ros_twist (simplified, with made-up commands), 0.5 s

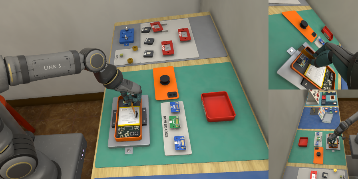R 389 188 34, -14 1 -99, 99 -1 -14, 0, tips 13 34 104, 14 40 105, 6 36 59. Camera 493 -333 611, -12 70 -70, 99 3 -14

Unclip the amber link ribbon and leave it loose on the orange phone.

twist: {linear: {x: -0.003, y: -0.005, z: 0.022}, angular: {x: -0.01, y: 0.19, z: 0.06}}
gripper: {position: 0.000}
thumb: {thumb_x: 0.000, thumb_y: 0.000, thumb_z: 0.000}
index: {index_x: 0.001, index_y: 0.002, index_z: 0.001}
middle: {middle_x: 0.000, middle_y: 0.002, middle_z: -0.006}
